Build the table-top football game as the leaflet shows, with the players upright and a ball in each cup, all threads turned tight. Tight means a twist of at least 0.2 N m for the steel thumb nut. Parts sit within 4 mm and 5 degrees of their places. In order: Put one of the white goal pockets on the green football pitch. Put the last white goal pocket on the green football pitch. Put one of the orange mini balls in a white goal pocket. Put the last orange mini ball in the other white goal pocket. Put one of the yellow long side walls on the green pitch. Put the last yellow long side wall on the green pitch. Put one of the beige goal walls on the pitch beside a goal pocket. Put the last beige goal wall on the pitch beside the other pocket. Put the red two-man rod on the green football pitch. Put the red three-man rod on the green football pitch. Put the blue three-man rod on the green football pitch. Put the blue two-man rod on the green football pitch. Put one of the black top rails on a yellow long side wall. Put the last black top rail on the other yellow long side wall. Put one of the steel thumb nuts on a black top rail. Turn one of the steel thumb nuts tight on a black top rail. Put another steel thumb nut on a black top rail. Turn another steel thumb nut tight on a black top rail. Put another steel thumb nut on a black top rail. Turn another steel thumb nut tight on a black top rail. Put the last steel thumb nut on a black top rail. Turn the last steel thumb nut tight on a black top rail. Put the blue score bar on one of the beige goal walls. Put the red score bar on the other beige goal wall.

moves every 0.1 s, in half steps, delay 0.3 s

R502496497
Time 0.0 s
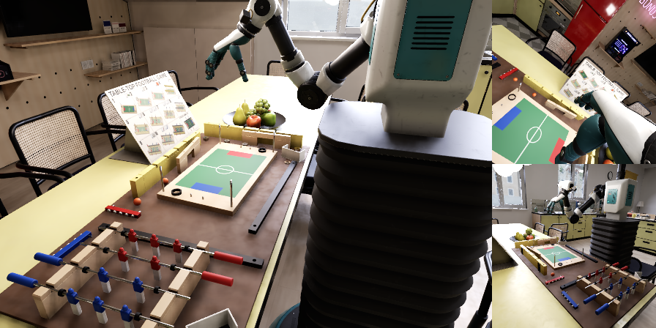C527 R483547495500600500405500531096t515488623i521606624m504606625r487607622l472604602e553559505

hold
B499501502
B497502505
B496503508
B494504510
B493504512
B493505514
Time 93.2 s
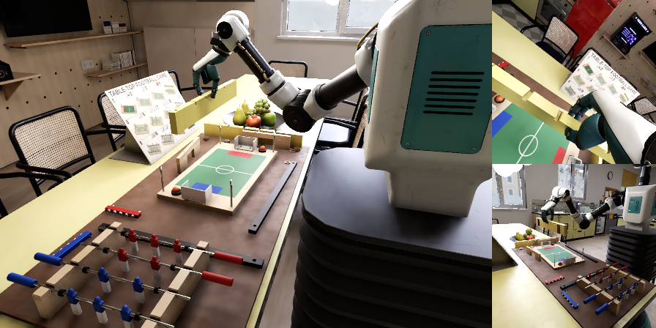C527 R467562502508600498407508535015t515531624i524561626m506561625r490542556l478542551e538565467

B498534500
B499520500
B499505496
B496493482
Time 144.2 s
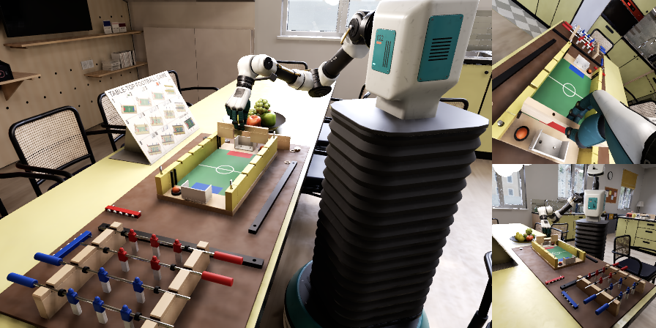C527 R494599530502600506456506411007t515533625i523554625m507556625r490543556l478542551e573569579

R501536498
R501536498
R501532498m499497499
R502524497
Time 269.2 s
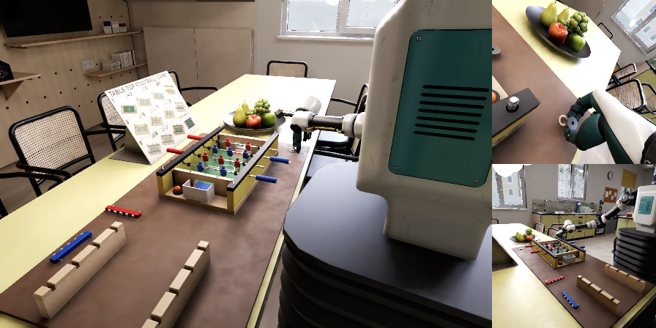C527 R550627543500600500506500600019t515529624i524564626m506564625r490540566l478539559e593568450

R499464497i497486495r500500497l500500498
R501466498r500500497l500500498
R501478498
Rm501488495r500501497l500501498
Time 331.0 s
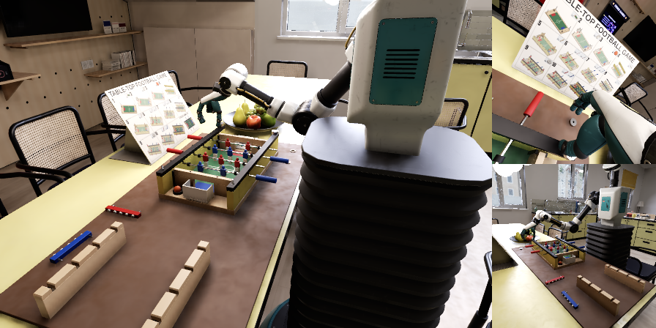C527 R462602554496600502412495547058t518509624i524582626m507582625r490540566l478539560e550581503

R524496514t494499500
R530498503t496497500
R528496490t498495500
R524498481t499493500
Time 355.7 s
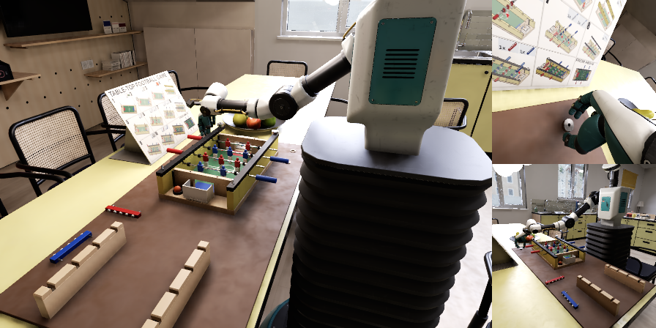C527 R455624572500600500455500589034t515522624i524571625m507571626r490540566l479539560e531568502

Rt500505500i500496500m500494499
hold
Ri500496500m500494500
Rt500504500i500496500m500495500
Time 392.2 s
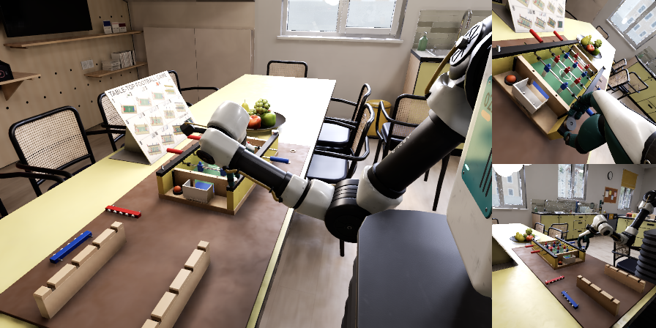C527 R488603438500600500514500599031t514523624i525569625m506571625r490542559l478540553e549587377

R502494497499430502500
R502496497499422502500r500500502l500500502
R503496499500426500500
R500498500502440501500t500504500i500494500m500495500r500499501l501499502
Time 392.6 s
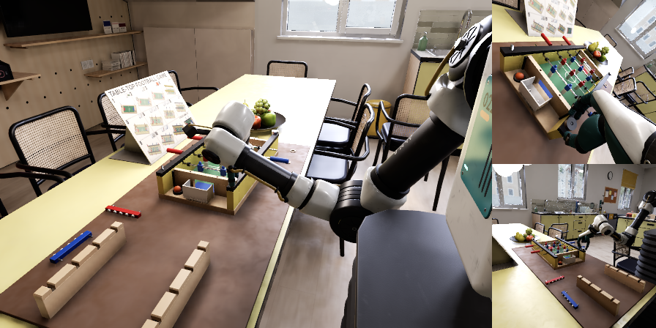C527 R488603438501600500503500600031t515524624i524570626m506570625r490541564l478540556e553588378

R499498497499464502500
R499498497499486502500t500504500i500494500m500495500
R499496497t500504500i500494500m500495500
Ri500494500m500495500
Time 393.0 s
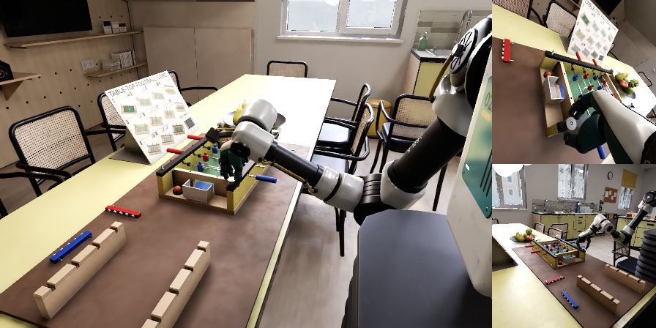C527 R488603438501600500450500586029t515525624i524569626m506569625r490541566l478539559e567588387

Rt501500500i500498499m500499499
Rt502513496i499494497m500494496r500500498l500500499
Rt503525491i498488495m499488494r500500497l500500497
R502496497500504500500t503531487i497485494m499485493
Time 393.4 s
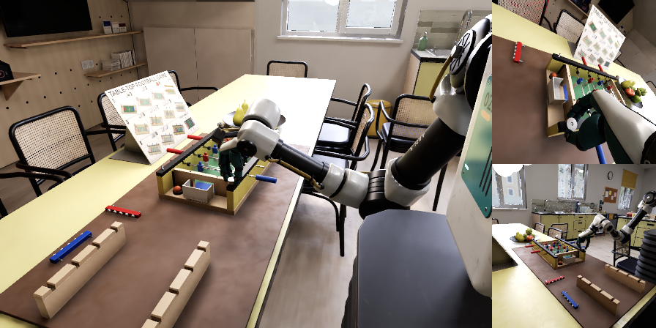C527 R488603438500600500444500583019t515528625i524562626m506563626r490540566l479539560e569588389

R501494498500514500500r500500497l501500497
R501494498500528500500i497484494m500485494r500500497
R501494498501538498500l501501498
R501494498503544499500t505529488r500500497l500500498
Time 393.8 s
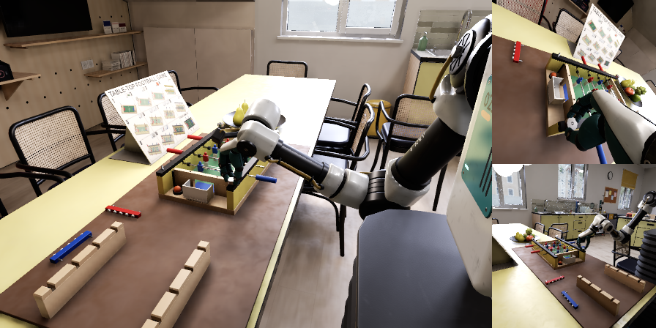C527 R488603438500600500445500583015t515531623i524561625m505562624r491540563l479539557e569588388

R501494498502548501500
R503494499500548500500t508529488i496486495r499500497l500500498
R503496499500548500500
R503496499501546498500t512529488m499484492r500501498l500501498
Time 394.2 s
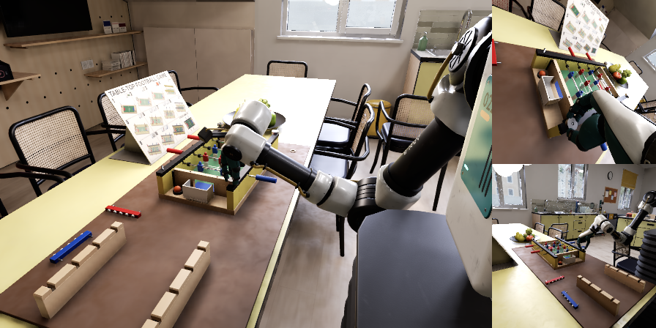C527 R488603438500600500470500595014t511531623i525559625m506563625r491540560l479539554e562589383

R505494498501542498500
R505494498500536500500t514529488r500502499l500501499
R505496498500522500500
hold
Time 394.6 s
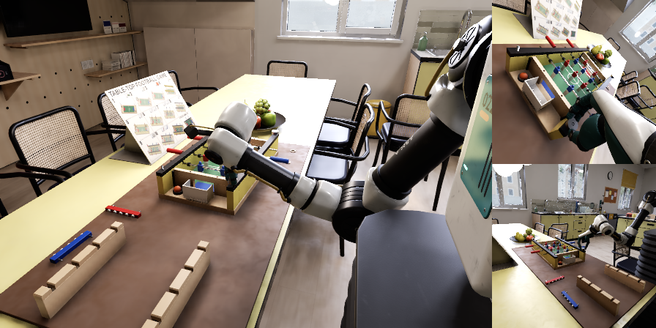C527 R488603438500600500502500600014t509532623i525559625m505563625r490540557l479540552e553588378

Rt516530487i496485494r499502499l500501499
hold
Rt514529488m501487494
Rt506514496i497492497m501495498r500499500
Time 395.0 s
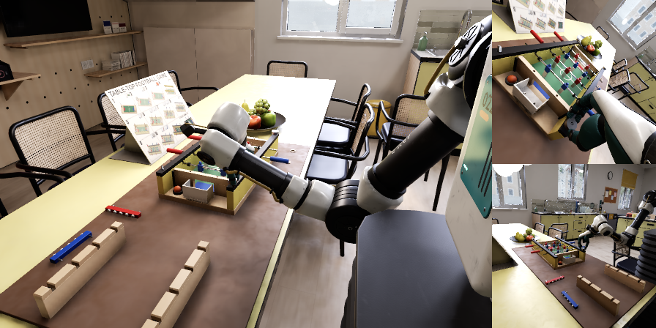C527 R488603438500600500514500599014t510531623i525560625m505562624r490542556l478541551e549587377

Rt499500500i499500500m500501500l500499501
Rt499498500i500502500m499503500
Rt499496500i500504500m499505500
R499496497t502493500i500508500m500508501r500500502l501500501
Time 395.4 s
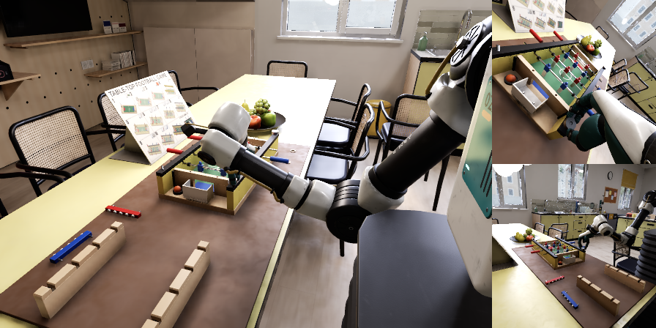C527 R489603438500600500514500599014t512531623i526561625m506561624r490543556l478542550e549587377

Rt504494501i499507500m501508501r500499506l501499503
Rt504497501i499504500m501503501
Rm501500500r500499503l501499505
R502496497500486500500i499500500r500500502
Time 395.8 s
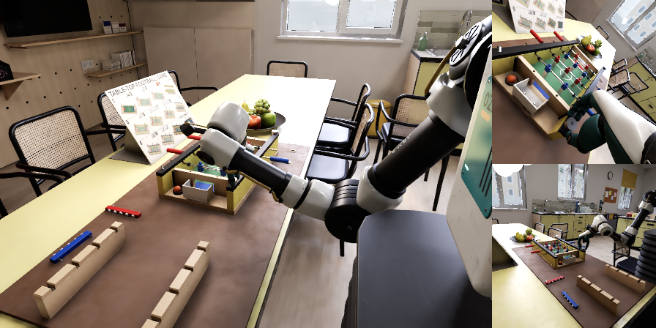C527 R488603438500600500514500599028t511525624i525568626m505568625r490542557l478541552e549587377

R502494497500462500500t501501500r500500502l500500504
R502494497500438500500r500500502l500500502
R504496497500424500500r500500502l500500502
R503498499500422500500r500500502
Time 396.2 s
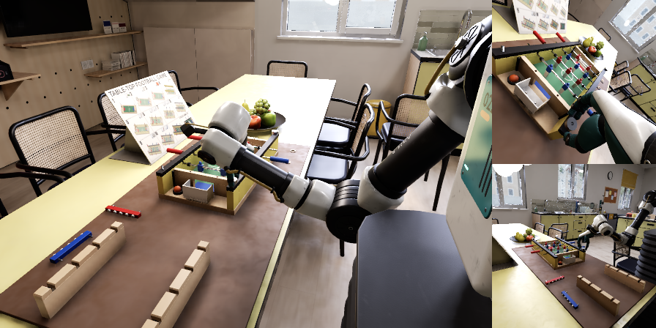C527 R488603438500600500508500600031t514523625i524570626m506570625r490541562l479539557e550588377

R501498498500430500500t500502500i500498500m500499500
R499496497499452502500t500506500i500494500m500495500
R499496497499476502500
Rt500505500i500494500m500495500
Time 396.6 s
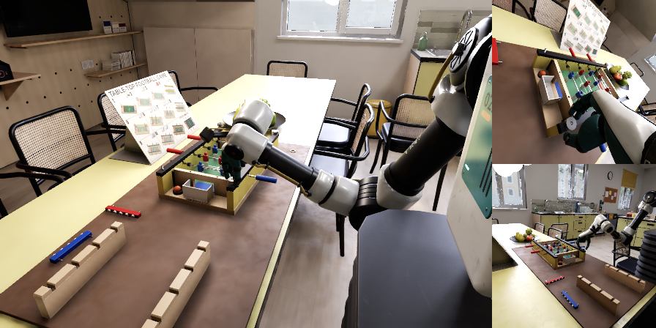C527 R488603438501600500458500591031t515524625i524570626m506570625r490541565l478539559e563589383

Ri500494500m500495500
Rt500500499i500494500m500495500
Rt501509497i499496498m500497498
Rt503522493i498491496m500492496r500500498l501500498
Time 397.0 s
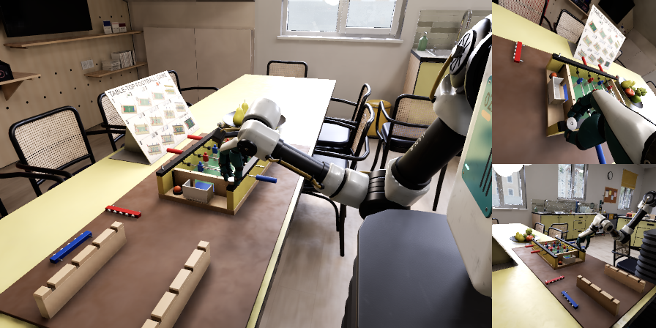C527 R488603438500600500444500583021t515528625i524564626m506565625r490541565l478539559e569588389

Rt504532487i497486494m500487493r500500497
R501496498500508500500t504532487m499486494l501500497
R501496498500522500500i498485494m499486493r500500497
R501496498501534498500r500500497l501500498
R501496498503542499500m500485493l500500498
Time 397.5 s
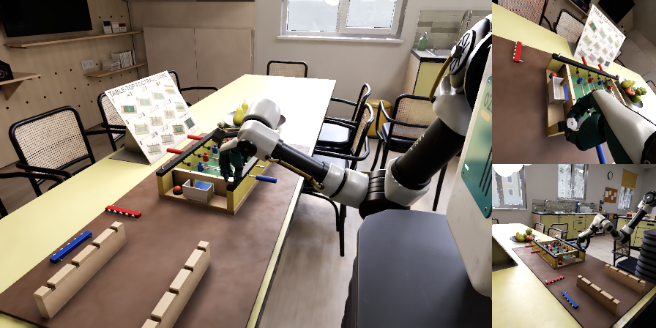C527 R488603438500600500444500583016t515531624i523562625m506563625r490541564l479539558e569588389

R501496498502546501500r500500497l500500498
R501496498500548500500t506527490i497488496m500487495l500500498
R502496501500548500500t508529489i497487496m500486494r500501497l500501498
R503496499501548498500t510530487i496486495m499485493l500501498
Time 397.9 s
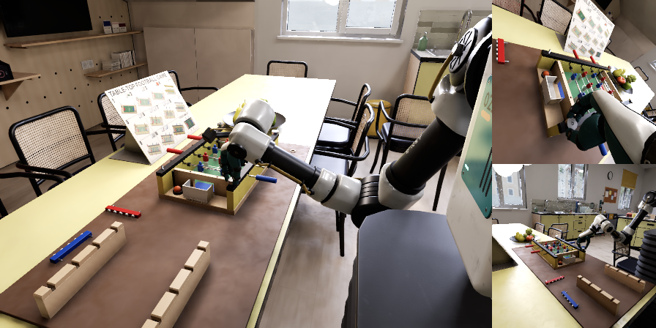C527 R488603438500600500463500593015t513531624i525561625m506563625r490541561l479539555e563589384

R503496499501544498500t512530487i496487495
R504496500500540500500t514530488m499484493r500501499l500501499
R507494499500528500500
Rt517530487m500484492r499501499l500501499
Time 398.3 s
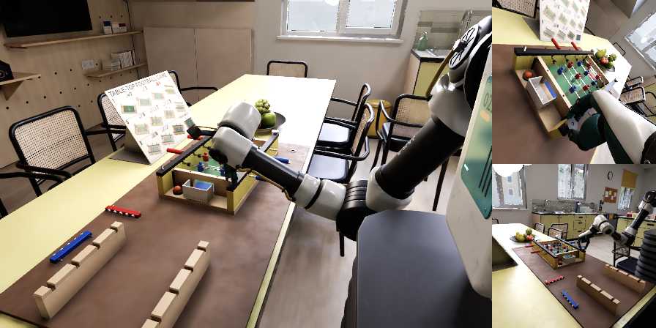C527 R488603438500600500490500600014t508532623i525559625m506563625r490541558l479540553e554589379

hold
Rt518530487r500501499
hold
Rt513522492i497491496m500488495
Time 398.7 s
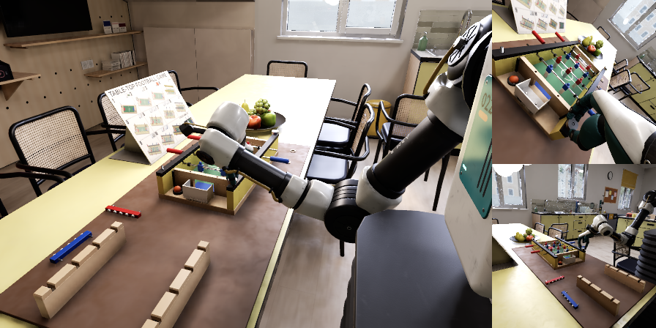C527 R487603438500600500514500599013t507532623i524559625m505564625r490542556l478541551e549587377

Rt503507499i499497499m500496499
Rt499499500i500501500m500501500r499499500
Rt499497500i500503500m500503500
Rt500495500i500506500m500505500r500499501l500500501
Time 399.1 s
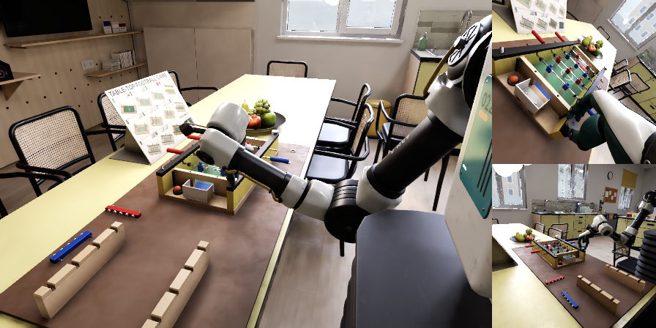C527 R487603438500600500513500599014t509532623i524559625m505563625r490543556l478542551e549587377

Rt504490500i500511500m500509500r500499504
R499498497t506492500i499510500m501505500r500499503l501498505
Ri499506500m501503500r500499506l501499503
Rt503499500i499501500l501498505
